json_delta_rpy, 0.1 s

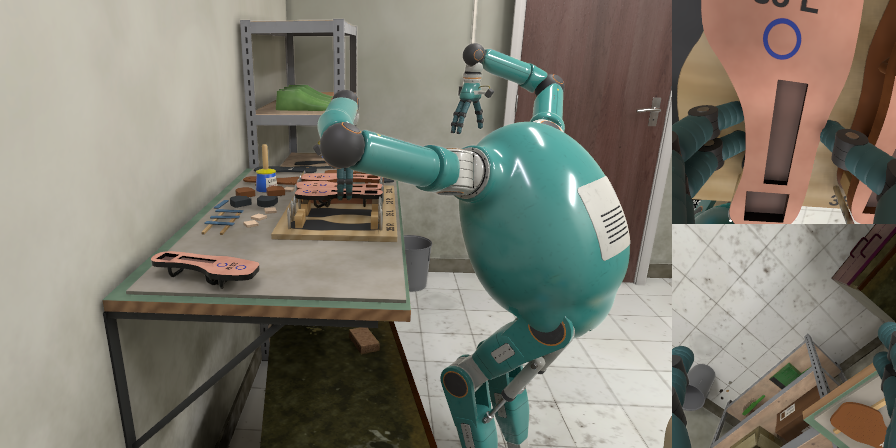R 372 -279 192, 0 0 -100, 0 100 0, 126, tips 0 -75 146, 12 74 147, -12 74 147. L 369 321 84, 4 -2 -100, 73 -68 4, 49, tips 0 33 145, 12 -34 146, -12 -33 146. Base. Camera -618 1293 466, 69 -65 -33, -69 -72 -1

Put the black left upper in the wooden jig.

{"left": {"position": {"x": 0.1, "y": -0.1, "z": -3.6}, "grip": 0.27}}
